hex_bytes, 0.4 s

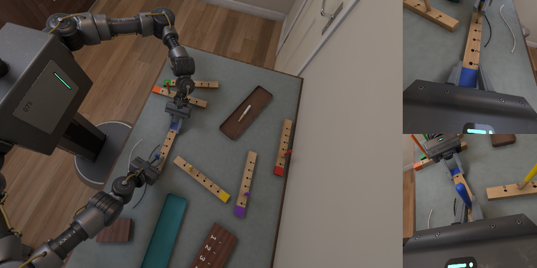R -145 808 199, 44 57 69, 84 0 -54, 11. L -98 852 344, -25 59 -77, -95 0 31, 34. Base. Camera 869, 3 93 35, 100 -4 0

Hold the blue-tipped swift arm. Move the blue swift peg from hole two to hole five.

7A8801836800800800FFF8027F8804800800800C64800800800
